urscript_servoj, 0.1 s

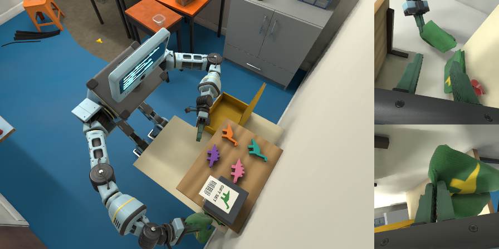R joints 141 37 -112 36 -23 57 0, 794 -346 959, 59 61 -53, 0 -65 -76, 4. L joints 114 44 -79 117 -130 15 -49, 562 -4 950, 44 -89 -11, -15 4 -99, 40. Torso joints 255. Base. Camera 801 -372 1936, -30 35 -89, 80 60 -3
servoj([2.4543, 0.6439, -1.9552, 0.6282, -0.3990, 0.9982, -0.0071]) # right
rq_move(245) # right
servoj([1.9971, 0.7677, -1.3852, 2.0372, -2.2772, 0.2544, -0.8615]) # left
rq_move(162) # left
set_torso([0.255])
set_base([0.000, 0.000, 0.0000])

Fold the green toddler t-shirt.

servoj([2.4818, 0.6327, -2.0054, 0.6435, -0.4673, 0.9838, -0.0028]) # right
rq_move(255) # right
